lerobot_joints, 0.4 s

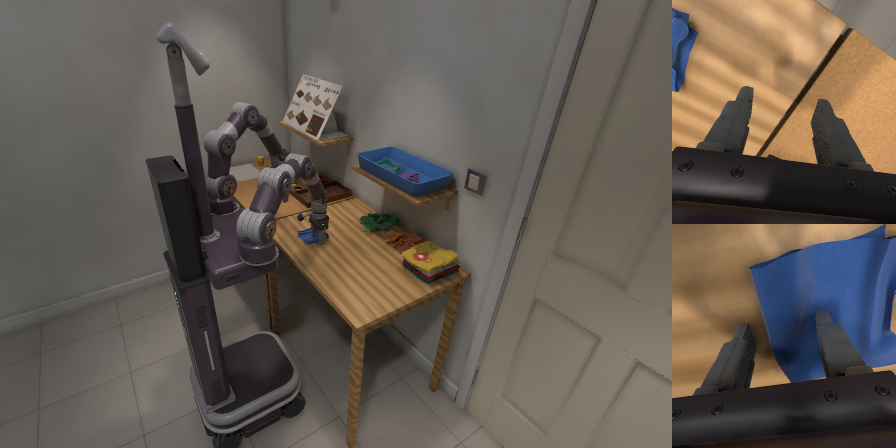R joints -34 50 28 67 5 33 30, 449 86 14, 0 6 -100, 0 100 6, 59. L joints 23 10 37 100 0 33 -3, 375 322 142, 0 -1 -100, -34 94 -1, 57. Torso joints 673. Base. Camera -294 -1190 951, 48 72 -50, 84 -54 2
{"right_j1.pos": -34.0, "right_j2.pos": 49.5, "right_j3.pos": 28.1, "right_j4.pos": 67.2, "right_j5.pos": 4.8, "right_j6.pos": 33.3, "right_j7.pos": 29.8, "right_grip.pos": 63, "left_j1.pos": 23.0, "left_j2.pos": 9.7, "left_j3.pos": 37.2, "left_j4.pos": 100.2, "left_j5.pos": 0.5, "left_j6.pos": 33.2, "left_j7.pos": -3.3, "left_grip.pos": 61, "t1.pos": 672.5, "forward.pos": 0.0, "left.pos": 0.0, "turn_left.pos": 0.0}

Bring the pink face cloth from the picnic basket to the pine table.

{"right_j1.pos": -34.4, "right_j2.pos": 50.0, "right_j3.pos": 28.0, "right_j4.pos": 66.8, "right_j5.pos": 4.7, "right_j6.pos": 33.1, "right_j7.pos": 30.3, "right_grip.pos": 58, "left_j1.pos": 23.1, "left_j2.pos": 9.8, "left_j3.pos": 37.2, "left_j4.pos": 100.2, "left_j5.pos": 0.5, "left_j6.pos": 33.2, "left_j7.pos": -3.4, "left_grip.pos": 61, "t1.pos": 672.3, "forward.pos": -0.1, "left.pos": 0.0, "turn_left.pos": 0.0}
